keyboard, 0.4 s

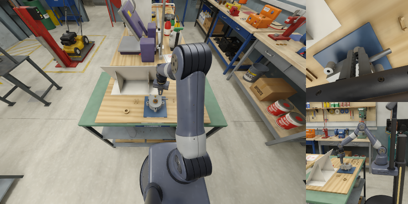R 59 616 527, 0 100 -1, 97 0 -25, 9. Base. Head 0 54. Camera 714, 0 81 58, 100 0 0

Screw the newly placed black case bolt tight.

> e1 z15
